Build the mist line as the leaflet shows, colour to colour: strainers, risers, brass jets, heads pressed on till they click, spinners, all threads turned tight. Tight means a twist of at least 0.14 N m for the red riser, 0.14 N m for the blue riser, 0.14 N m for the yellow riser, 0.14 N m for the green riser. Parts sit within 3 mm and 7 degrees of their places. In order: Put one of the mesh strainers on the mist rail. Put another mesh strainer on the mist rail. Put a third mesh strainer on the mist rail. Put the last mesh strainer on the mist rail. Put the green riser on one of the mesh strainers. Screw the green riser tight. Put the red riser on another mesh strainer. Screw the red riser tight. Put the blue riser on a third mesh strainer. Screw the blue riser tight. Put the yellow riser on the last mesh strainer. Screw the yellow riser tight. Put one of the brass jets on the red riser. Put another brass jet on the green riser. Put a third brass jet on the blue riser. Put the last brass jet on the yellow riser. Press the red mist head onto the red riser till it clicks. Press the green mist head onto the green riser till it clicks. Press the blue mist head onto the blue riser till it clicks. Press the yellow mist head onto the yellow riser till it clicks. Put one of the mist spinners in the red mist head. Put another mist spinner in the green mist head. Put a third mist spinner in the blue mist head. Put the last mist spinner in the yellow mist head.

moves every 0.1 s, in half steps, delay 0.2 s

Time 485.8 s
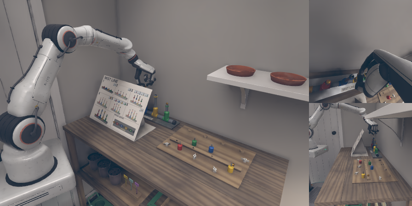C524 R490611542500600499596500527000t525552655i526580657m509563592r485560582l469559575e413525437

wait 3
R501498496
R501498494
hold
hold
R500496498
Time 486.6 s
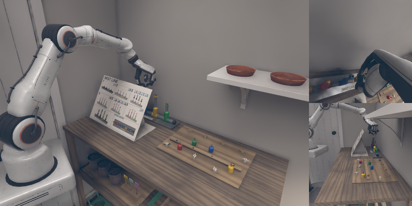C524 R490611542500600499596500527000t525552655i526580657m509563592r485560582l469559575e413525437

R500498500
R498508502508500502500
R497520505514500503500
R497522505514500503500
R497520505512500503500
